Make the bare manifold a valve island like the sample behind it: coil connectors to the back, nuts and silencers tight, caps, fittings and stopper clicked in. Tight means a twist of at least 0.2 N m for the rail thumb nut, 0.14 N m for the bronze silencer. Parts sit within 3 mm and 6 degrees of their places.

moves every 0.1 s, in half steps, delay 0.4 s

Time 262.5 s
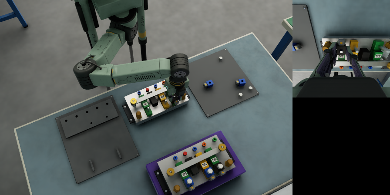C564 R523768379500600500409500458025e436729385

hold
hold
hold
hold
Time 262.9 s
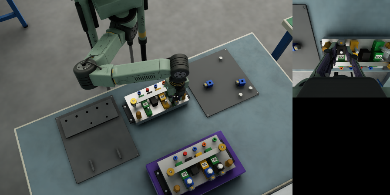C564 R523768379500600500409500458029e436729385

R500488500
R500476500
R500462500
R504456501500502502508
R523462509500514502500
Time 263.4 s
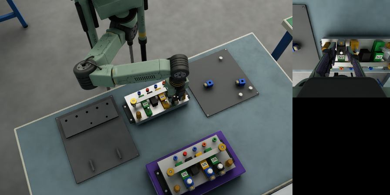C564 R523768379500600500409500458030e436729385

R547472517500532500500
R581484528500550500500
R605492536498564500500
R619498541498572500500e610470496
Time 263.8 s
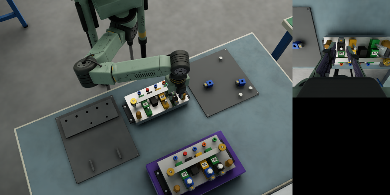C564 R524760379500600500409500459032e439724385

R619500541500572498500e611486498
R619502541500572498500e614492505
R619504541500572498500e617504509
R621508541500574498500e617502517
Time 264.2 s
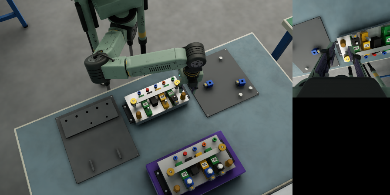C564 R546757387499600500400499504038e458716385

R621516541500574498500e614496530
R619522541498574499500e614516530
R617530540498572499500e613530532
R610546537500570498500e602530537
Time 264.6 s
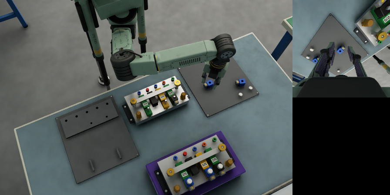C564 R568757394499600501413499549038e484715387

R596556532498568499500
R568560525498556499500
R538554511499540496500
R515538503499522496500
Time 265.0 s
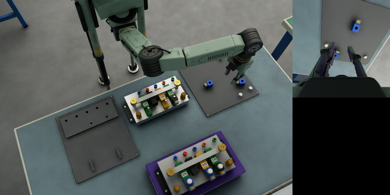C564 R593762403498600501450499587038e508719395

R504520499
hold
hold
hold
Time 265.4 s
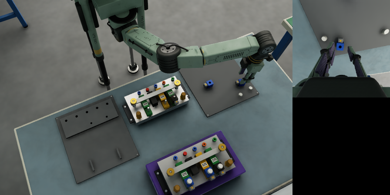C564 R605774407499600500485500599038e516723399

R499510496500502500500
R501522494500504500500
R501526496
R502522500
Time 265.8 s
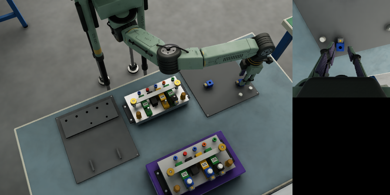C564 R605775407500600500486500599038e516724398

R500514500
R500508500
hold
hold
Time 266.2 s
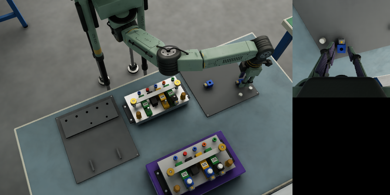C564 R606779406500600500487500599038e516726397

R500500500502500500462
hold
R500500500500500500500
hold
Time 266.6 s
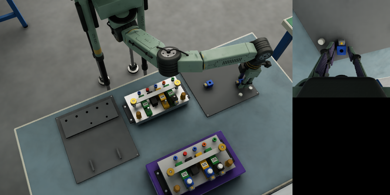C564 R606781406500600500487500599038e516726397

hold
hold
hold
hold
